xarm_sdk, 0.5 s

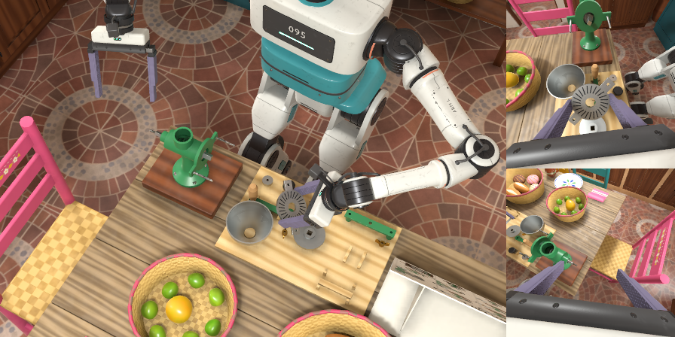R 477 -293 279, 43 25 -87, 44 -90 -5, 128. L 453 186 129, 6 -57 -82, -99 -15 3, 87. Base. Camera 1127 524 1664, -41 -27 -87, -55 84 -1
right.set_servo_cartesian([476.9, -292.7, 279.4, -176.8, -29.6, 24.3])
right.set_gripper_position(850)
left.set_servo_cartesian([452.8, 186.1, 129.0, 178.2, -34.9, -80.4])
left.set_gripper_position(575)
base.move(0.0, 0.0, 0.0)

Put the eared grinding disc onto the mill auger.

right.set_servo_cartesian([476.8, -292.5, 279.4, -176.8, -29.6, 24.3])
left.set_servo_cartesian([450.6, 85.6, 165.5, 211.9, -47.8, -123.6])
left.set_gripper_position(508)
